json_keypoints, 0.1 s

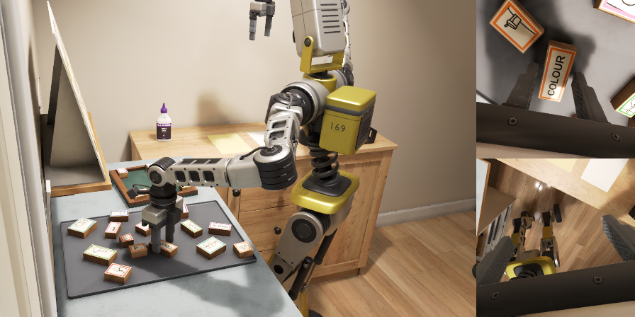R 387 -254 451, 0 0 -100, 0 -100 0, 110. L 212 538 32, 0 0 -100, 0 -100 0, 43. Base. Camera -419 1330 756, 43 -80 -42, -86 -50 7
{"right": {"points": [386.5, -253.7, 570.8, 386.6, -188.7, 450.8, 386.4, -318.7, 450.7]}, "left": {"points": [211.5, 539.0, 152.5, 211.6, 507.1, 32.6, 211.6, 569.9, 32.4]}, "base": [0.0, 0.0, 0.000]}

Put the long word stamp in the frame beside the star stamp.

{"right": {"points": [386.4, -253.7, 570.8, 386.5, -188.7, 450.8, 386.4, -318.7, 450.8]}, "left": {"points": [210.8, 539.7, 152.5, 210.9, 518.9, 32.6, 211.0, 559.6, 32.4]}, "base": [-0.1, 0.0, 0.000]}
